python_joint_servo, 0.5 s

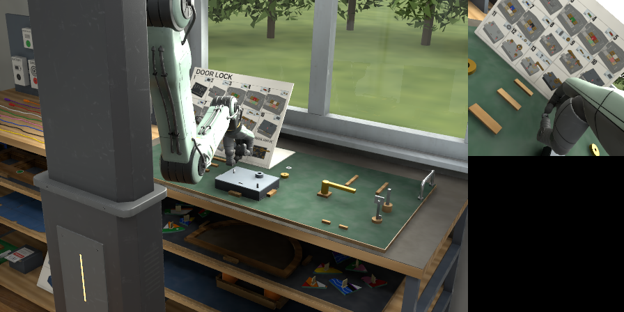R joints -17 10 94 -6 -67 10, 627 167 32, 0 0 -100, 99 13 0, 3, tips 22 40 128, 24 70 131, 8 53 79, -13 50 70. Torso joints 748. Base. Camera -799 -758 735, 78 51 -37, 55 -83 1
arm.servo_j([-0.298, 0.173, 1.634, -0.108, -1.170, 0.175])
arm.gripper.move(0.003)
arm.move_thumb(0.022, 0.040, 0.128)
arm.move_index(0.024, 0.070, 0.131)
arm.move_middle(0.008, 0.053, 0.079)
arm.move_ring(-0.013, 0.050, 0.070)
torso.move(0.748)
base.move(0.000, 0.000, 0.000)

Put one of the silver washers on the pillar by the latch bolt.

arm.servo_j([-0.289, 0.145, 1.727, -0.101, -1.225, 0.159])
arm.gripper.move(0.000)
arm.move_thumb(0.022, 0.041, 0.128)
arm.move_index(0.025, 0.067, 0.129)
arm.move_middle(0.008, 0.053, 0.080)
arm.move_ring(-0.013, 0.051, 0.071)
